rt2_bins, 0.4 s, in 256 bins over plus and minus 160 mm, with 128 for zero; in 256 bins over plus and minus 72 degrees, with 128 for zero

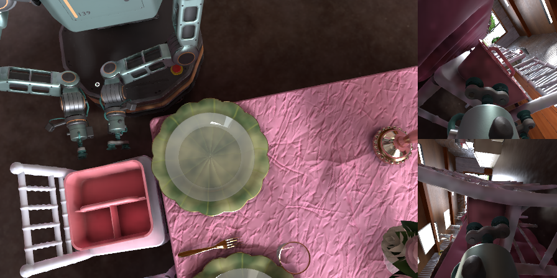R 467 -205 388, 100 3 -1, 0 -35 -94, 40. L 467 -82 398, 100 -6 0, -5 -83 56, 40. Camera 732 165 1582, -20 4 -98, 20 98 0

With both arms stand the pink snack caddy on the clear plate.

0 128 128 126 128 128 128 0 128 128 125 128 128 128 0
